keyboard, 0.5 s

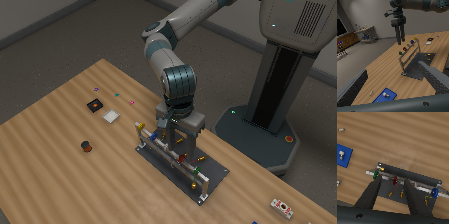R 1 674 367, 0 99 -16, -81 10 57, 55. L 441 581 295, -96 27 -1, 4 18 98, 128. Camera 927, -4 79 61, 100 5 0

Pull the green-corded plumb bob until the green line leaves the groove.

R> d18 f18 s43 i10 e4 l4 x10
